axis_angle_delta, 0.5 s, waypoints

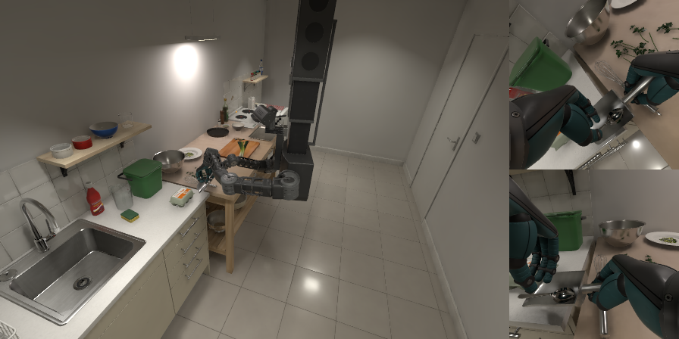R 579 -188 66, 29 55 -79, 91 -42 4, 0, tips 16 47 121, 21 53 126, 6 45 123, -11 53 119. L 592 -100 114, -19 22 -96, -93 27 25, 12, tips 15 -33 124, 21 -61 126, 4 -61 125, -13 -61 121. Base. Camera 163 1379 1088, 5 -86 -50, -100 -8 4

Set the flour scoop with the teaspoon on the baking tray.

right position: 0.0 -0.3 0.5; rotation: 0.77 -0.64 0.00 6.5; thumb: -0.3 2.8 -1.7; index: -0.2 -2.1 -1.0; middle: -0.1 -0.7 -0.4; ring: 0.0 0.0 0.0
left position: -0.9 5.1 7.3; rotation: -0.57 -0.50 0.66 3.4; gripper: 1.3; thumb: 0.0 0.0 0.0; index: 0.0 0.0 -0.1; middle: 0.0 0.0 0.0; ring: 0.0 0.1 0.0
base: 0.0 0.0 0.0
